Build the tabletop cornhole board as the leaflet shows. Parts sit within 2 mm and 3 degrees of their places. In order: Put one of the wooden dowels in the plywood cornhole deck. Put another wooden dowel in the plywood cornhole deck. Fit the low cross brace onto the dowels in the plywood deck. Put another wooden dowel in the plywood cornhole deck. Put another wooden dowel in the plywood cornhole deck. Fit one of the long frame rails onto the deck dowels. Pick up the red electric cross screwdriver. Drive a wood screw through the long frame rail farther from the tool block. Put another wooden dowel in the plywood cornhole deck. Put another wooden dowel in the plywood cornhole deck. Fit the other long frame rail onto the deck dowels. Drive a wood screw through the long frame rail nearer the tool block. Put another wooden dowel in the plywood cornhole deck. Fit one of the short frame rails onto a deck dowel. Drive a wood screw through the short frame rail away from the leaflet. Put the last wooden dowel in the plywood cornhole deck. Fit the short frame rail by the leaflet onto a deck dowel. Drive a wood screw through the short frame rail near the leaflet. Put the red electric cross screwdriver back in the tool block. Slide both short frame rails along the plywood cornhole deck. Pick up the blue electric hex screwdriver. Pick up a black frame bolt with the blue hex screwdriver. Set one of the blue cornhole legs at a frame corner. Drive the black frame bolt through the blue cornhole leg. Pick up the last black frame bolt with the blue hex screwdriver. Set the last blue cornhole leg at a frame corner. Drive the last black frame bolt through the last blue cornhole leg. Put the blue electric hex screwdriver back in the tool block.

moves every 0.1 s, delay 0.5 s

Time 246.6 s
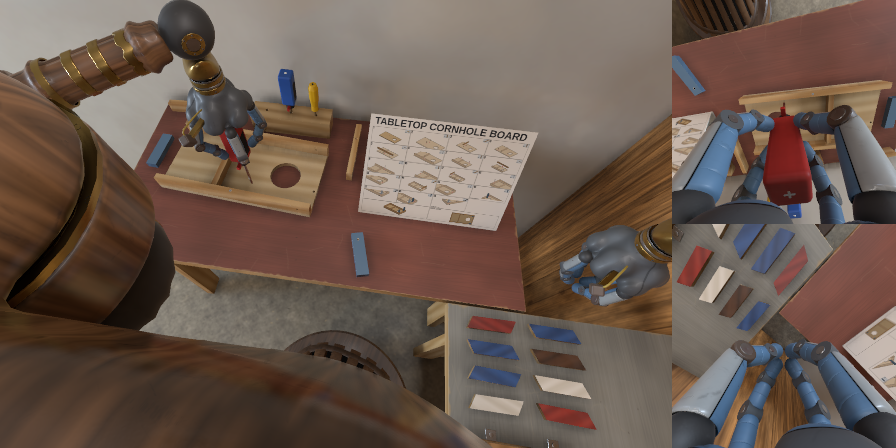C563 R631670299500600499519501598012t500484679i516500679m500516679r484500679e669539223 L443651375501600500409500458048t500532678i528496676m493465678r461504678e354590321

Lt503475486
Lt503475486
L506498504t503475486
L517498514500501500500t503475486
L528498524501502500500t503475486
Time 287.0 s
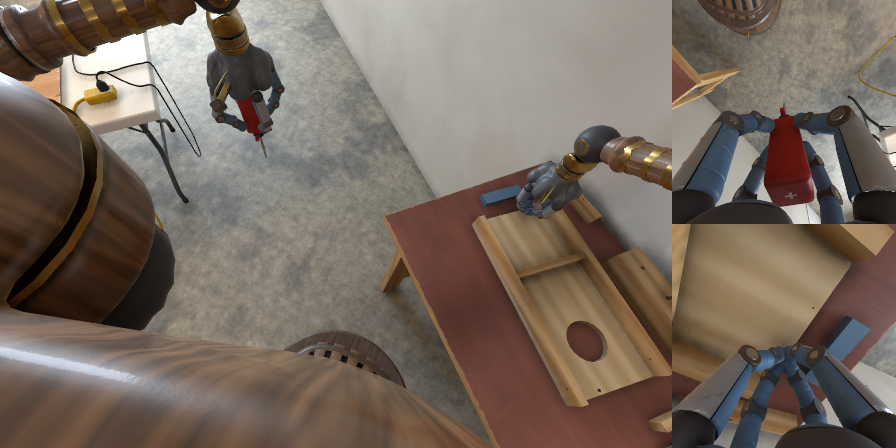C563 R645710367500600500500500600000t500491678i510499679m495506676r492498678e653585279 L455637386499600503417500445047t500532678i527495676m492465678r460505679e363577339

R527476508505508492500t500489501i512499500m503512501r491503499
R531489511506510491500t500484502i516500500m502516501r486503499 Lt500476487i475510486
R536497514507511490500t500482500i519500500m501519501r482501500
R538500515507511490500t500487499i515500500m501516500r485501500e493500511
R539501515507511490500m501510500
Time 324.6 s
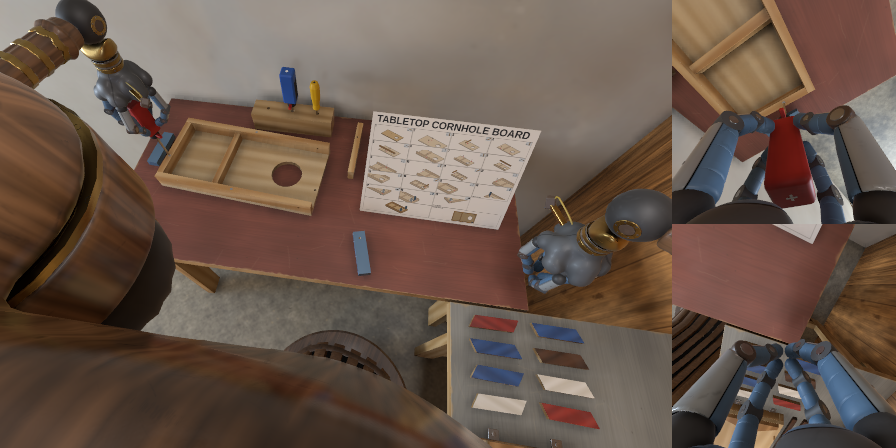C563 R617681307500600500583500445011t500485679i516500679m500515679r484500679e670577225 L369671416495600500502500400046t500531677i526495676m491466678r460505678e350591315

Lt499481491i488497494m497537480
Lt499482491i489496494r547490471
hold
Lt499483491i489496494m499538479
L501506498t499484492i490496495m500539479r547491471
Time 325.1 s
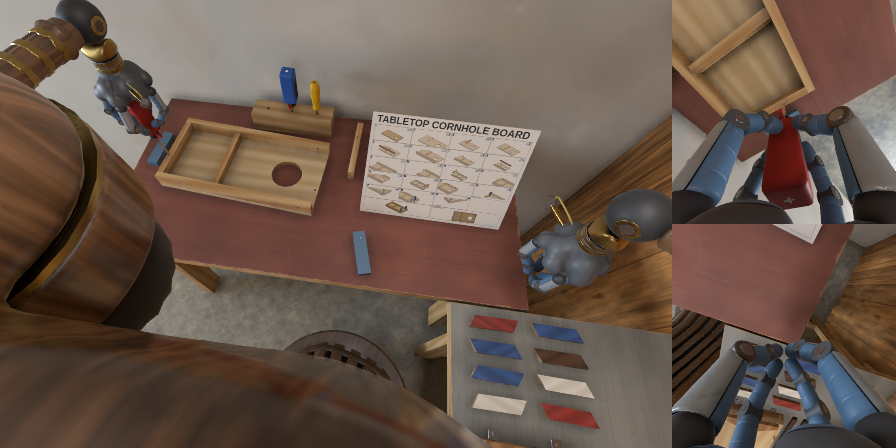C563 R617681307500600500583500445011t500485679i516500679m500515679r484500679e670577225 L369671416495600500502501400045t500529676i519505672m489463678r459504678e350591314

Lt499484492i490495495
L502506498t499485492i489496494m501540477
Lt499492496i478506489m508541476r541482470
Lt499492496i476516487m515536479r534480475
Lt499493496i475519487m518535480r531478478
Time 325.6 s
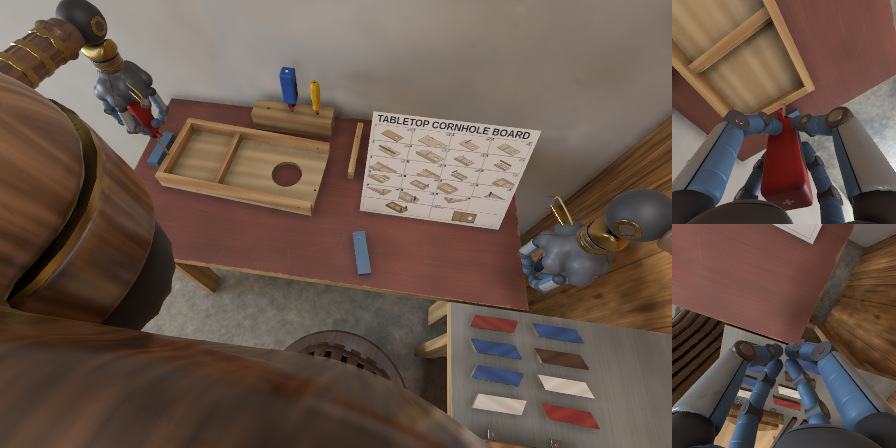C563 R617681307500600500583500445011t500485679i516500679m500515679r484500679e670577225 L369671416495600501502501400045t500527676i519501673m487462678r459504678e350591314

Lt499492496i474520486m519534481r529477480
Lt499492496i473520485m520534481r529476479
L499504498t499491495i472520484m520535480r529475479
Lt499491495i470519483m521534480r528474480
Lt499490495i469519482m521534481r528473481
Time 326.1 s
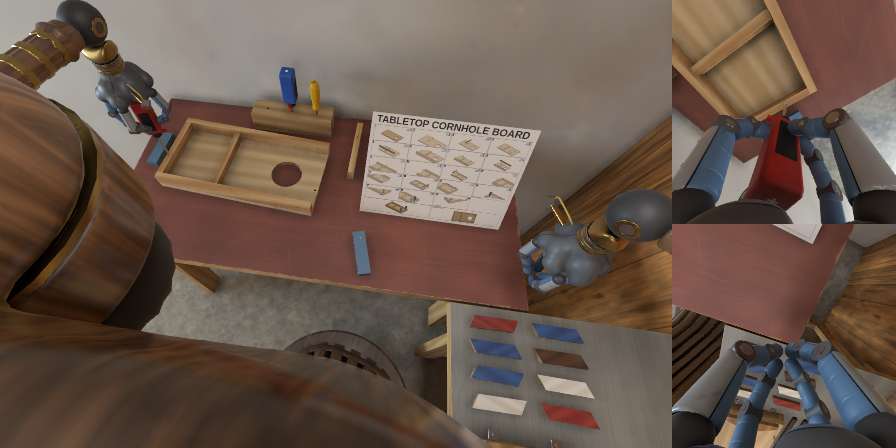C563 R617681307500600500583500445011t500485679i516500679m500515679r484500679e670576224 L370672416496600501502501400031t500521673i526486674m479470675r477513671e350592314

Lt499490494m521535479r527473481
Lt499489494i468518481m521534480r526473482
Lt499489494i467516480r525476483
L499501498t499487493m518535478r524481484
L499494498t499486492i465510479r523487485
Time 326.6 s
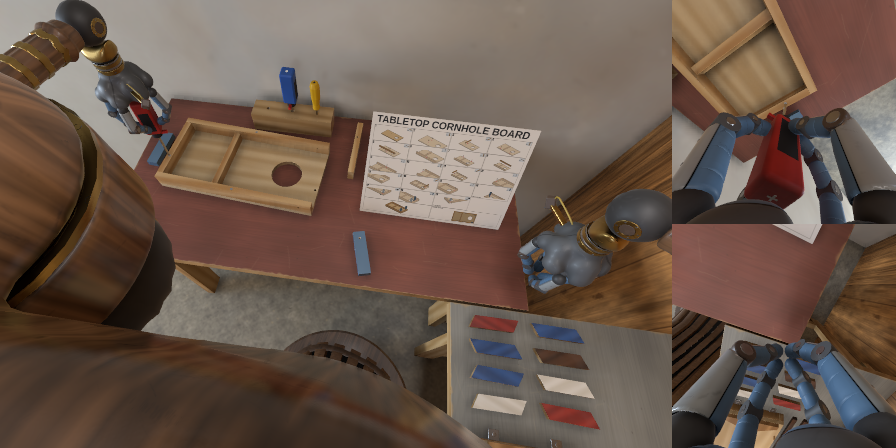C563 R617681307500600500583500445011t500485679i516500679m500515679r484500679e670576224 L370672416496600501502501400033t500523674i528490675m484470675r476511672e350592314

L499488498t499484491i463505478m514533479r520493487
L499483498t499483490i461499477m509533479r516499490
L501481498i460496476r513502493e498489502
R501500498 L502483498t500482490i460494475r512504494e498488502
L501488499i459493475m507532480r512505494
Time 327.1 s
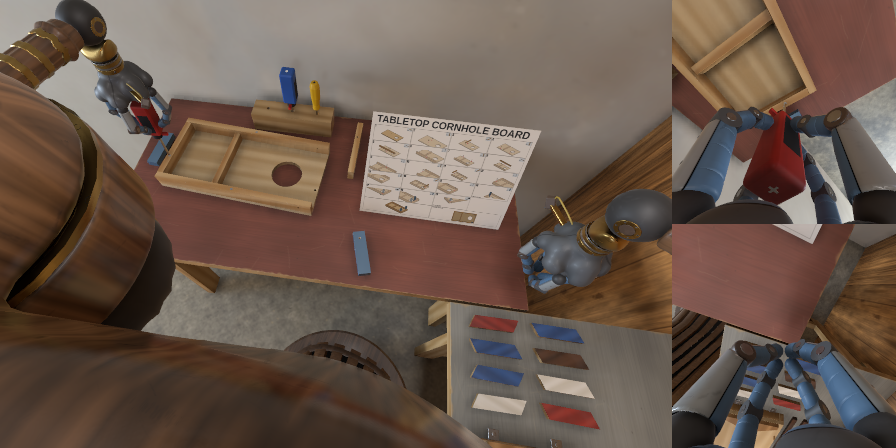C563 R617681307500600500583500445011t500485679i516500679m500515679r484500679e670577224 L370671416496600501502501400036t500527676i533501677m494471676r478494671e350592314

Li459493474r512506494
Li458492472m509531480r511507494
L501498498t501481489i458492472r512508494
Lt501481489i459492473m512531480r512509494
hold
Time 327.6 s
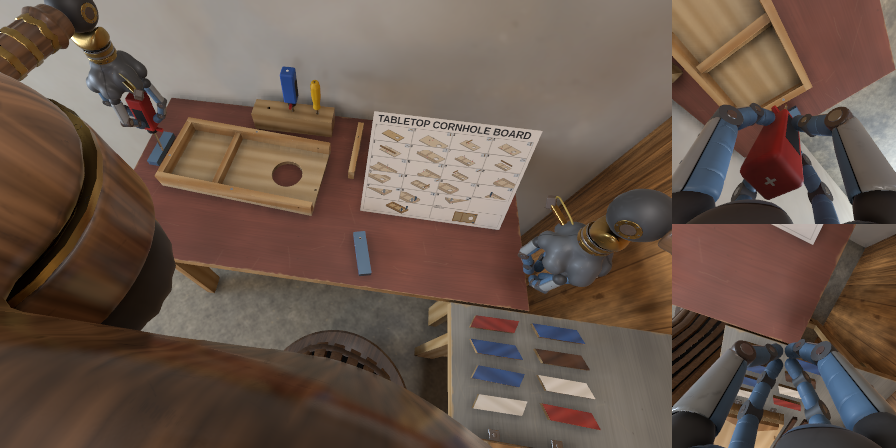C563 R617681307500600500583500445011t500485679i516500679m500515679r484500679e671576224 L370663416495600501501501400037t500527676i534502678m497471676r480493671e349587314

Lt501481489i459493473m515530481r514510494
Lt501481489i460493473r514511494
L500498499t501481489i459493472r513512494
L502491496t501481489i461494473
L504479490t502480489i461494473r514512493
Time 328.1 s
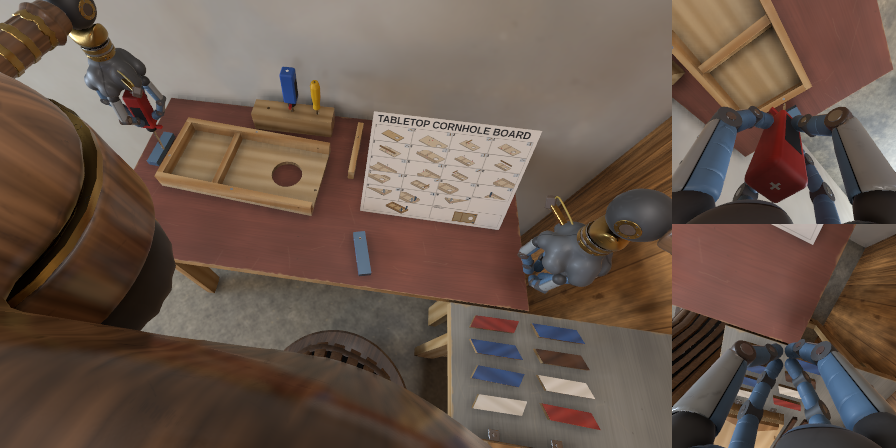C563 R617681307500600500583500445011t500485679i516500679m500515679r484500679e671576224 L370663416495600500501500400036t500527676i532498677m493472676r477496672e349587313

L508474477501499500500t502480489
L514477464t502480489i461495473m516528482r515512493
L516481457500499500500t502480488r514512493e489495470
L517482456499498499500t502480488i461495472m517528482e491494473
L514486466t502480488m518528482r514508493e492487479
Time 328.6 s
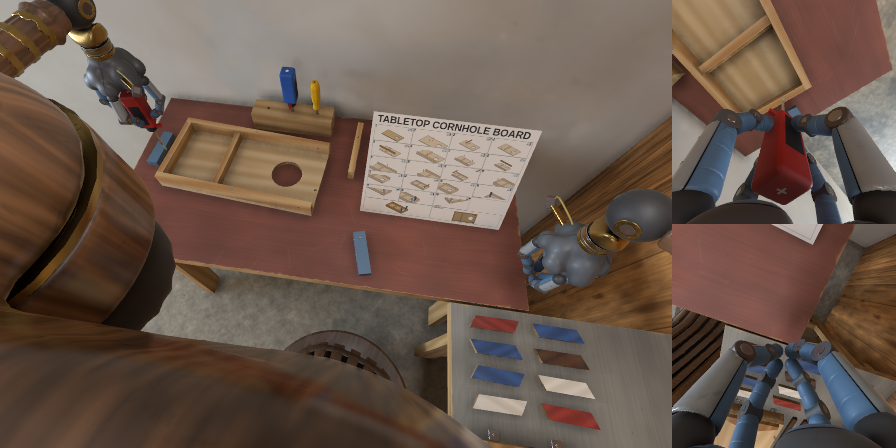C563 R617681307500600500583500445011t500485679i516500679m500515679r484500679e671576224 L370661415495600500501500400035t500528676i529495675m493473675r474499674e348585312

L508492481t502480488i462496473e494474492
L505495489t502480488i462497473m519527483r513508494e495462499
L505495492t502480488e497448504
L503495491t502480488m520527483r512508494e500439505
L502495492t502480488e501458502
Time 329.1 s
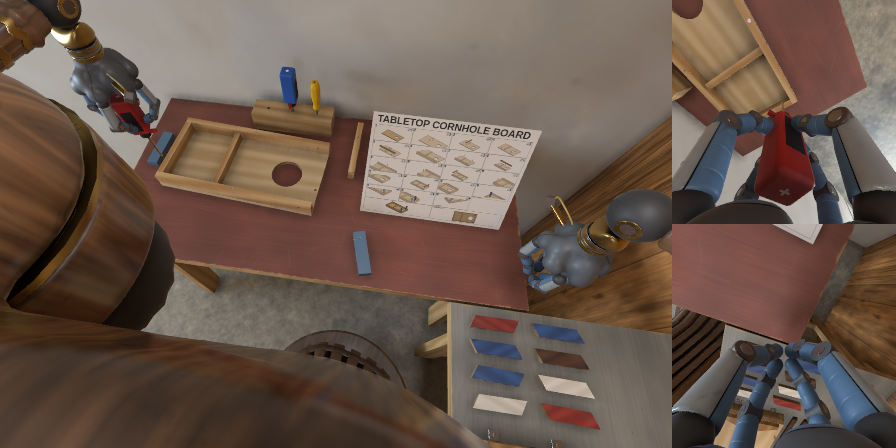C563 R617681307500600500583500445011t500485679i516500679m500515679r484500679e671576224 L377650395495600502504502400035t500528676i528494675m491473675r473504675e342581296

Lt502480488
Lt502480488i462498473m521527483r511505495
Lt502480488
Lt502480488r510504496
Lt502479488
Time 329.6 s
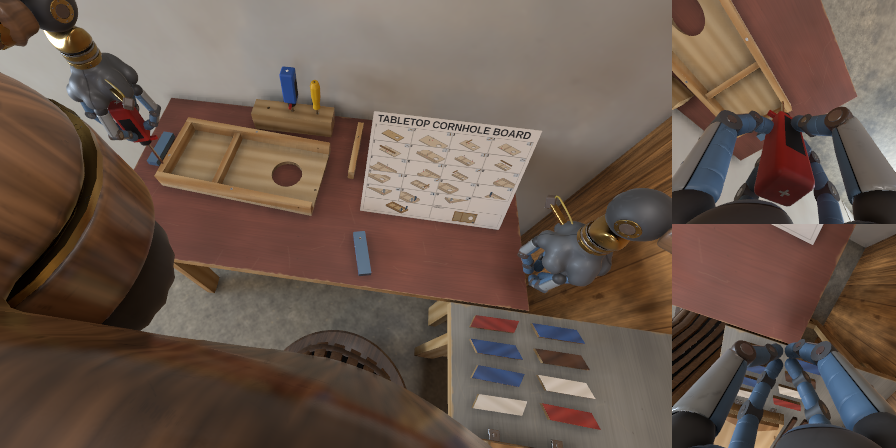C563 R617680307500600500583500445011t500485679i516500679m500515679r484500679e671576224 L380648390495600500504501400034t500527676i527494675m491473675r473506675e341556296

Lt503479488i462499473 B500502503
Lt503479488 B500506513
Lt503479487 B500513527
L497500499500499500500t503479487i463499473 B500519541
Lt503479487 B500525552
